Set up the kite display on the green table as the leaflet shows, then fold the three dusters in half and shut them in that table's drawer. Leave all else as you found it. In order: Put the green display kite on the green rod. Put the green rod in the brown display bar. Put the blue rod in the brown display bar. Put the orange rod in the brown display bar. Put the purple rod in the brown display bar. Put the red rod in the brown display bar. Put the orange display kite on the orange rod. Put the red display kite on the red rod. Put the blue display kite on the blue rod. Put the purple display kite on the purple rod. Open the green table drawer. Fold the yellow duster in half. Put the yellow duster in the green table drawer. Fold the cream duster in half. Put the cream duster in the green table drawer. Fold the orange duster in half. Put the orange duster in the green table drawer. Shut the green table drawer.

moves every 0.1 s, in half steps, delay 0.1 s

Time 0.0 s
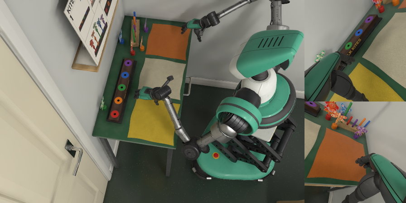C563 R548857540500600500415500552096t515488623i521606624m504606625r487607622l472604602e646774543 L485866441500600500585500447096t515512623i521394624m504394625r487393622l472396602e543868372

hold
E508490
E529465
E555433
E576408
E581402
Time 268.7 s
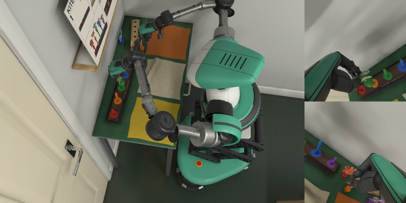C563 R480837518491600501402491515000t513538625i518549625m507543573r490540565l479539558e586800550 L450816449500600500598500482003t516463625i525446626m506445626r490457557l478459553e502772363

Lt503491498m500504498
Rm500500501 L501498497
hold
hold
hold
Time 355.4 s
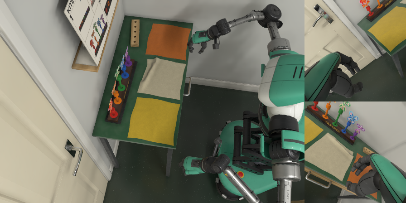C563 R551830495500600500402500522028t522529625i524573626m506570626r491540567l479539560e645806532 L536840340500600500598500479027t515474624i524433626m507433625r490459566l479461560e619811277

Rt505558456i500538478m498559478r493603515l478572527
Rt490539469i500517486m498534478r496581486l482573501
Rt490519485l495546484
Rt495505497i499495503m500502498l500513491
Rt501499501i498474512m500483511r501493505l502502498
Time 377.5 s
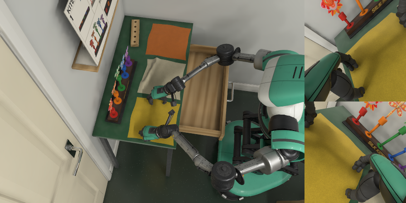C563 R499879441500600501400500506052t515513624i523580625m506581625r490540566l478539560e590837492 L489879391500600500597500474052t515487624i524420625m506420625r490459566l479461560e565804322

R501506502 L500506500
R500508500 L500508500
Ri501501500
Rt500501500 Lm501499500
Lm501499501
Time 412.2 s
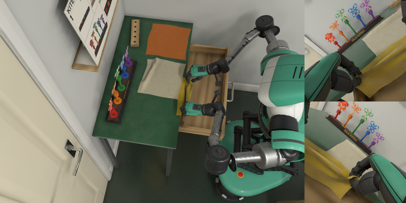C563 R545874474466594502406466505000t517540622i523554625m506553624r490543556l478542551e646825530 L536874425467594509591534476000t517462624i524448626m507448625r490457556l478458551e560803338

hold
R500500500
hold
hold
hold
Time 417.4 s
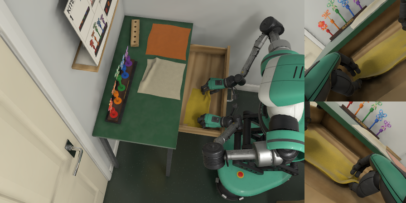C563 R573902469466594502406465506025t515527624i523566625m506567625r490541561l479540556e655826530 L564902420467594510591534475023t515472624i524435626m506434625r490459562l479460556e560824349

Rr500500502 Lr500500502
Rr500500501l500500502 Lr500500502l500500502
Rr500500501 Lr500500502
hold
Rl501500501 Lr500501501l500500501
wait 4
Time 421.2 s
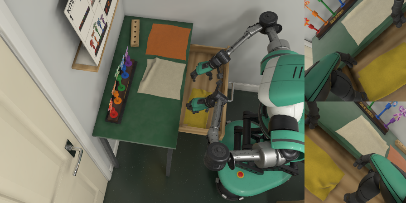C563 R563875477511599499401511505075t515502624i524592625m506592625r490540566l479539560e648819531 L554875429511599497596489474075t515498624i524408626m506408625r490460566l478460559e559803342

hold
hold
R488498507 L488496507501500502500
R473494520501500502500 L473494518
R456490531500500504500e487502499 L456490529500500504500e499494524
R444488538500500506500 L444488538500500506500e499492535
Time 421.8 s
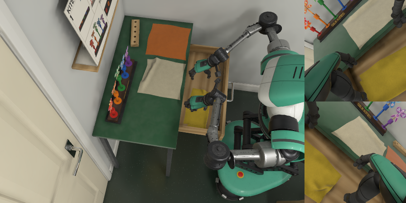C563 R559873480510600500401510506075t515502624i524592625m506592625r490540566l479539560e647819531 L551873431509600497596490473075t515498624i524408626m506408625r490460566l478460559e559803343

R439486542500500506500 L438486543503500507500e499496535
R440488544500500506500 L438488543503500507500e499504535
R439488542500500506500 L439488540502500506500e500504537
R438486543501500508500 L439486540502500506500e502500536
R438486543501502508500 L439486542503500507500
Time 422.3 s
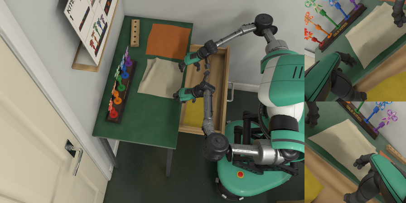C563 R545870490505600500400505505075t515502624i524592625m506592625r490540566l479539560e641822530 L536870441505600498596495473075t515498624i524408626m506408625r490460566l478460559e559802353

R439488542500502506500 L437488541503500507500
R437498537500500504500 L435496537502500506500
R433506532500500504500 L433506532502500506500
R432514528502500504500 L432514528
R433518525502500504500 L433518525502500504500
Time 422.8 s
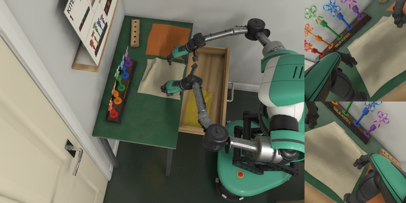C563 R526868502501600500400501506075t515502624i524592625m506592625r490540566l479539560e631828527 L517868452500600500596500473075t515498624i524408626m506408625r490460566l478460559e560805364

R438524523502500504500 L438524523502500504500
R449530519 L447528519e512546540
R470534510 L470534512e510552524
R491536504 L491536504e507546508
R500522500 L500522500
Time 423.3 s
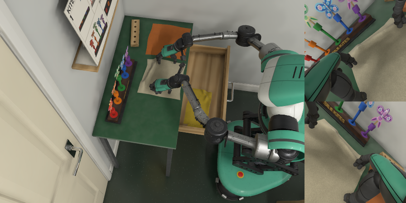C563 R512875507499600500400499506075t515502624i524592625m506592625r490540566l479539560e620834521 L503875458499600500596501473075t515498624i524408626m506408625r490460566l478460559e563815374

hold
hold
hold
R500500500
R496502500 L494502500
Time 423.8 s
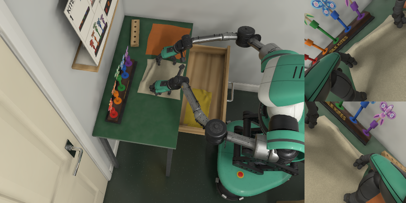C563 R512878507499600500400499506075t515502624i524592625m506592625r490540566l479539560e620834521 L503878458498600500596502473075t515498624i524408626m506408625r490460566l478460559e564818374

R492504501 L490504502
R494506500 L494506500
R498506501 L498508501
R500508500 L500508500
R500508500500500500500 L500508500
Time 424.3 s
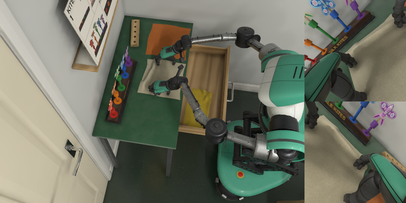C563 R511879507498600500400498506075t515501624i524592625m506591625r490540566l479539560e619835520 L501879458498600500596502473075t515498624i524408626m506408625r490460566l478460559e564819376

Rm500502500
hold
Rt501501501
Rm500502500
Rt501502501 Lt501500501
hold
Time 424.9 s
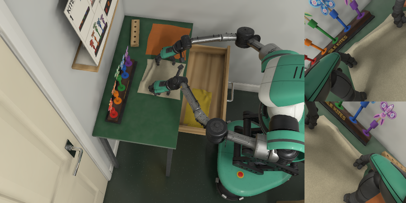C563 R511879507498600500400498506076t515501625i524592625m506592625r490540566l479539560e619835520 L502879458499600500596501473075t515498624i524408626m506408625r490460566l478460559e565819376

Rt501503500i500498500m500498500 Lt501496500i500502500m500503500
Rt501510500i500495500m500494500r500500497l500500498 Lt500497500i500504500m500505500
R500510500t501516500i500492500m500491499 Li500504500m500505500
Rt501519500i500492500m500490499r500500497l501500497 Lt500495500i500504500m500505500
Rt501520499i500493500m500491499r500500497 Li500504500m500505500
R496508502t501520499i499493500m500494500r500500497l501501498 Lt501495500i500505500m500505500
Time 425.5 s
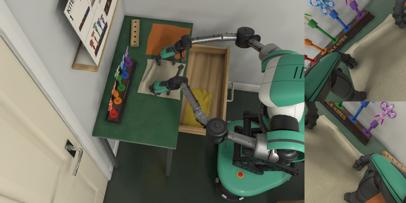C563 R511879507499600500400499506065t515504625i524584625m506584624r490540563l479539557e619835520 L502879458498600500596501473069t514497624i524413626m506414625r490460566l478460559e565819376

Rt501520498i499493499m500494499r500500497l500500498 Lt501494500i500505500m500505500
Rt501519498i500492499m500493500r500500497l500500498 Li500505500m500505500
Rt501518497i500492499m500492499l500500498 Li500505500m500505500
Rt501516497i500493499m500493499r500501497l500501498 Lt501498500i500505500m500505500
Rt501514497i500493499m500493499l500501498 L496508500i500505500m500505500
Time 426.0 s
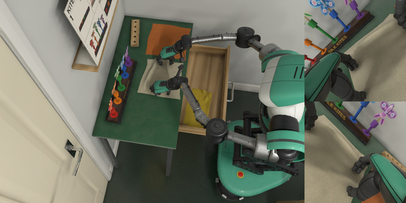C563 R511879507499600500400499506037t515522624i523573625m506573624r490540559l479540554e619835520 L502879458498600500596502473061t514496624i524420626m506421625r490460566l478460559e565819376

Rt501511498i500493499m500494499l500501498 Li500505500m500505500
R500508500t501507499i500493500m500495500r499501499 Li500506500m500505500
Rt500505499i500493499m500495500l500501499 Li500506500m500505500
R502510499t500504499i499492499m500495500r500501499 L499506498i500506500m500505500
Rt500504500i499492499m500496500r500501499 Li500507500m500505500
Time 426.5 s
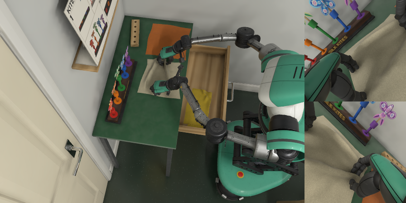C563 R510879507497600500400497506013t516537621i523567624m506564623r490542557l478541551e619835520 L501879458498600500596502473057t515498624i524425626m506427625r490460566l478460559e564819376

Rt500504500i499492499m500497500 Li499508500m500505500
Ri500491499m500497500r500501499 L500508500i499503499m500505500
R504512500t500504499i500490498m500496499 Lm500505500
Ri499490498 Lm500505500
Rt500504499i499491498m499496499 Lm500506500
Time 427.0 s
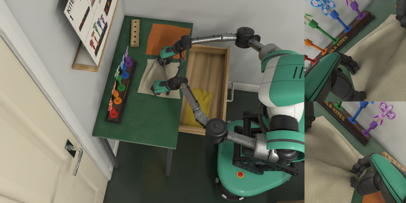C563 R510879507497600500400497506004t516542620i524563625m506558623r490543556l478542551e619835520 L501879458498600500596502473050t515496624i524429626m506434626r490460566l478460559e564819376

hold
Rt500503499i499492498 Lt500492501i500501500m500503499
Rt500504499i499491498m500497500 L502506499t501485500i500505499m500506497r500500498l501500498
Rm500496499 Lt501478499i499508498m499508496r500500497
Rt500505499 L497508499t502478498i499508498m499507497r500500497l501500497
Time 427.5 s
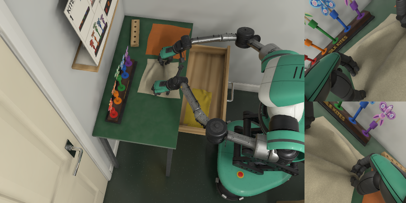C563 R510879507497600500400497506000t516543621i524560625m506557623r490543556l478542551e619835520 L502879458498600500596502473042t514492624i523432625m506440624r490460565l479460558e564819376

Ri499492497m500495498 Lt502480498i499507499m500506499r500500497
R498502501500500500500t501506498i499491498 L498502501500500500500t500499500i501496502m501497503r500500503l500501502
Li501498502m501499503r500500503
Rm500494498 Li501500502m500501502l500500503
Rt500508497 Li500504500m500504500
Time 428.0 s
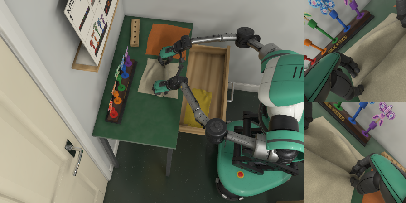C563 R510879508496600500400496506000t516543621i524557625m506557624r490543556l478542551e619835520 L502879458499600500596501473028t515482624i523436625m507443625r490460566l479461559e564819376

Ri498493497 Li500505500m500505500
Rm500494497 Lt500498501m500502501
R500498500t500505498i499495498m500497498r500500501l500500501 L500496500t500494501i500489500m500481500
R500490500t499492501i500505500m500507500r500499502l501498503 L500490500t500500501i500482500m499473499
R500488500t499479503i500516501m500517501r500498506l501498507 L500488500t500508500i500479500m499471499
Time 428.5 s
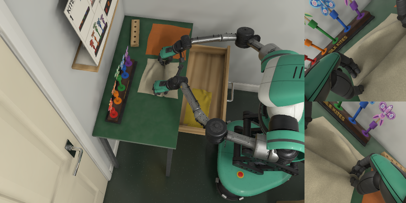C563 R510879508497600500400497506000t516542621i523557625m507557624r490543556l478542551e619835520 L502879458498600500596502473029t515480625i524434626m507438626r490460566l479461560e564819376

Rt499476503i500519501m500519502r500498509l500499504 Lt500515500i500481500m500479500
R500498500m500513501l500499502 L500498500t500514499i500487499m500488500
R496500500499500498500l500500502 L498500501
R491500499t500497500 L496500502i500497500m500498500
R491500499l500500502 L496500500499500498500
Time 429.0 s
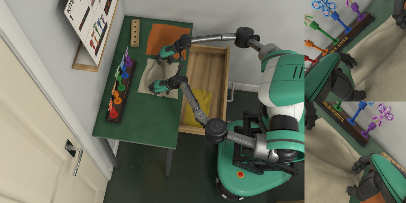C563 R509877508497600500400497506042t515519624i523576626m507576625r490540565l478539557e618835520 L501877458498600500596502473069t515495624i524411625m506411625r490460566l479461560e564818376

R491500499501500497500 L496500500
R492500501 L496498502
R489498500499500498500l501500501 L496498502
R491500499 L496500502
R492500501499500498500 L496500502
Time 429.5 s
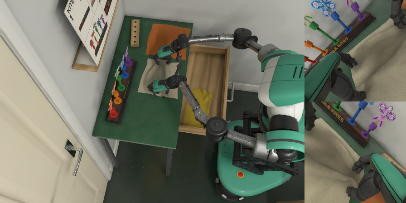C563 R507877508499600500400499506044t515518624i523576626m507576625r490540566l478539559e615835518 L500877459499600500596501473071t515496624i524410626m506410625r490460566l479461560e565818377

R491500499 L496500502
R494502500 L496502500
R497508499 L498510501501498497500
R500510500 L500510500
L502504499500500500500
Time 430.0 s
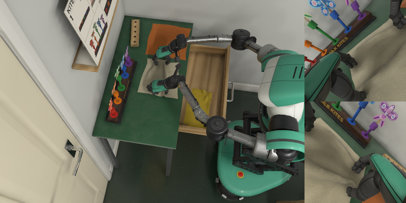C563 R505879508500600500400500506044t515518624i523576626m507576625r490540566l479539559e613835517 L499879459500600500597500474071t515496624i524410626m506410625r490460566l479461560e566819379

hold
hold
hold
L500502500
R501504502 L500504500
R500506500 L501506502
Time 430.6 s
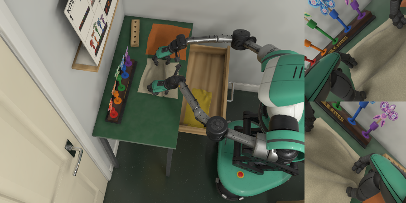C563 R505879508500600500400500506044t515517624i523576626m507576625r490540566l479539559e613835517 L499879459500600500596500474071t515496624i524410626m506410625r490460566l479461560e566819379

L501506502
Ri501500500 L500508500
R500508500m499501500 L500508500
hold
Lt501499501
R500508500 Lm501500501
Ri500499499
hold
Ri500499500m501500501
Lt501497500i500501500m500502500
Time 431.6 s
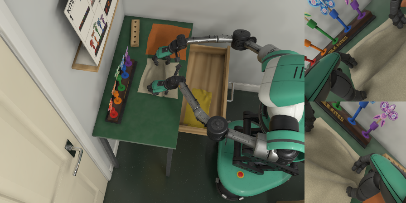C563 R505879508500600500400500506043t515518624i524576625m506577625r490540566l479539559e613835517 L499879459500600500597500474071t515496625i524410626m506410625r490460566l479461560e566820379

Rt500499500i500500501 Lt501492500i500504500m500505500r500499498l500500498
Lt501487500i500506500m500507499r500500497
R500510500501498497500t500505500i500495500m500495500 Lt501480499i499509500m500511499l501500497
R500510500500498496500i500494500 Lt501477499i499509500m500512499r500500497
Rm500495500 Lt502477497i499510499m500510499r500500497l501499497
R502510499498500496500t500504500i499494500m500499500 L496508500t502478497i500511499m500509499r500500497
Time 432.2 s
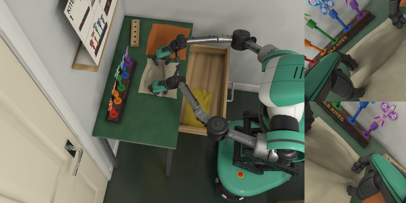C563 R505879508500600500400500506038t515521624i524573626m506575626r490540566l479539559e613835516 L500879459500600500596500474050t514485625i523419626m506422624r490460562l479461556e566820379

R502510499t500504500i499493500 L496508500500500500500t502480495i500512498m500510498r500500497l500500498
Ri499498500 L500506500t501486497i500513499m500510499r500500497l500500498
Rt500504500i500498499 Lt501491498i499514498m500509499l500500498
Rt499504500 Lt500494499i499512499m500507500r500499498l500499498
R503508501t499504500 L502508499t500494499i499511498m500506499
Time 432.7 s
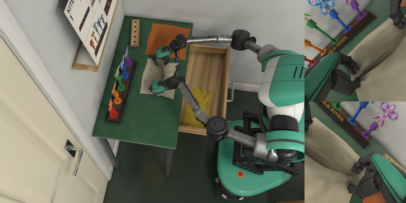C563 R505879508500600500400500506033t516526624i524573626m506575625r490540566l479539559e612835516 L499880459500600500596500474011t517461620i523432624m506436623r491460558l479460553e566820379

Rt500504500i500498500 Lt500494498i499509498m500506499l500499499
R502508499t500505500i499499500 Li499510498m500505499r499499499l500499499
Rt500505500 Lt500496499i499509498m500504499
Rt500505500 Li500508499m500503500r499499499
Rt500506500 Lt500496499i500508498m500504499r500498499
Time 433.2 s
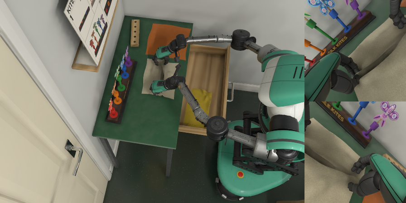C563 R505879508500600500400501506030t515529625i524573626m506575625r490540566l479539559e612835516 L499880459500600501596501474000t517455619i523439624m506443622r490459557l478458551e566820379

Rt500507499 Lt500495499m499505499
Rt500504499i500499500 Lt500494498i499508498m499506498
R500510500t501512496i500494499m500494499r500500499l500500499
Rt501520493i499490498m500490497r500500497l500500497 Lt501493498i499508498m500506498
Rt502522491i499488497m500488496 L503508501i499508498
Rt501514495m500492498r500500497 Lt501492497i499508498m500506498
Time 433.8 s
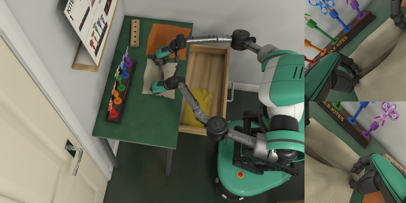C563 R505879508501600500400501506015t516541622i523570625m506572625r490540565l479540558e612835516 L499880459500600500596501474000t516455620i523442624m506444623r490457556l478458551e566820379

Rr500500497l501501498 Lt501491496i498509497m500507497
Rm500497500l501501498 Li498509497
Rt501505498i499493499r500500497l500501498 Lt501490496m500507497
Rt500506498i499492499m499496499r500500497l500500498
R502502499t500503499i499494499m499497500r500500498 L502504499t500493498i499507498m499505498
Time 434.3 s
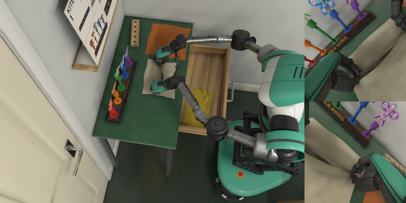C563 R505879508501600500400501506000t517550619i523565624m507566623r490540560l479541555e612835516 L499880459499600500596501474000t517455621i523442624m506445624r490457556l478458551e566820379

R502496499t499488503i500503500m500505501r500500502l501500501 L502496499t499508502i500495501m500492501r500502504l500501501
R500486500t499468505i501514501m500514502r500500504l500500503 L502488499t499527504i501480501m500479502r500504506l501502505
R500478500t499462504i501519500m501518501l500499503 L502478499t499535503i500476501m500473501r500502509l501503506
R502478499i501514500m500513501 L502478499i500479500m500479501l501501506
Rr500500502l500500502 L504490500t499515500m500489500
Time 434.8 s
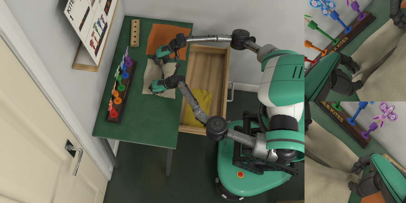C563 R505877508501600500400501506028t516531624i523573626m506574625r491540562l479540556e612835517 L499878459500600500596500474024t516470624i524431626m506431625r490460560l479460554e565819378

R501498497l500500502 Lt500505500r500500502l500500502
R501502497r500500502 L504502498t500501500
R503502497r500500502l500500501 Ll500500501
R504502498501500502500l500500501 L504500498
R504502498 L504500500
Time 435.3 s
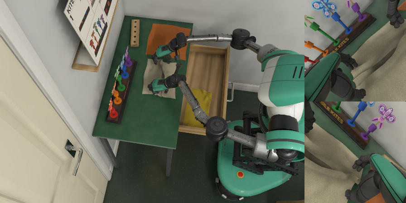C563 R505876507501600500400501506058t515510624i524583625m506583625r491540565l479540558e612834517 L500876459500600500596500474061t515491624i523415625m506415626r490460566l479461559e565818378

L504500500
R502502499 L504500498
R501502497 L504500498
R503502497 L504500498
L504500500
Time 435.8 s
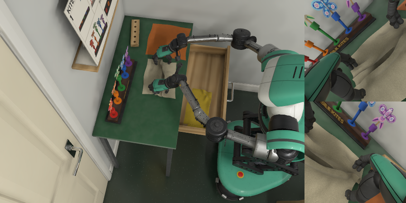C563 R506876507501600500400501506058t515510624i524583625m506583625r491540566l478540559e613835517 L501876459500600500596500474061t515491624i523415625m506415626r490460566l479461560e565818377

R502504499 L504504500
R502510499 L502510499
R502514499 L500512500
R500510500501502502500 L500510500
hold
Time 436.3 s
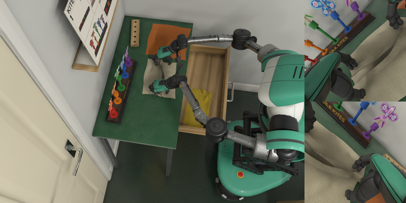C563 R506878507501600500400501506058t515510624i524583625m506583625r491540566l478540559e614835517 L501877459500600500596500473060t515491624i523415625m506417625r490460566l479461560e565819377

R500502500500500500500
hold
hold
hold
L500502500
R500502500 L500504500
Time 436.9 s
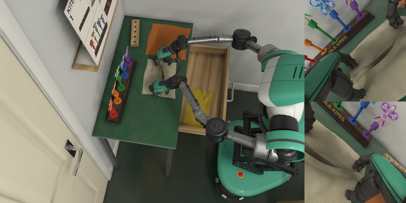C563 R506879507500600500400500506058t515510624i524583625m506584625r491540566l478540559e614836517 L501878458500600500596500474061t515491624i523415625m506415626r490460566l479461560e565819377

R502506499 L502504499
R502508499 L502504499
R502508499 L500506500
L500508500
Rm501500500 L500508500
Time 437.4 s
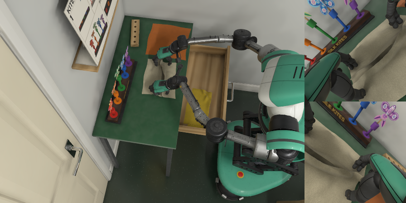C563 R506879507499600500400499506058t515510624i524583625m506584625r491540566l478540559e614836517 L501879458500600500596500474061t515491624i523415625m506415625r490460566l479461560e565820377

hold
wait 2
Rt500494500i499505500m501504500 Lt500505500i500495500m500494500
R504508498t500487500i499512500m501511500 L502506499t500513500i500489500m500487500
R506508498t500479499i499517500m501519500 L504506498t500521499i500485500m500479500
R508508499t500474496i499522498m500527499 L506506498t501527495i500484499m500473498
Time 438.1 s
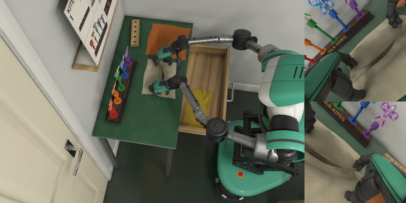C563 R507879507500600500400500506069t515505624i523589625m507588625r491540566l478540559e614836517 L502879458500600500596500474073t515497625i523407626m506409625r490460566l479461560e565820377

R506508498500500500500t501477493i500519496m500528498 L504506498t501521493m500475497
R504508498t500491497i500509497m500525497 L502506499t500507498m500481497
R504506500t500503501i501499500m500516497 L502504499500500500500t500496502m500492498
R506504500t500508504i501498501m500507498 L504504498m500507502
R508502499t500506503i501498501m499495502 L506504498t500494502m500512503
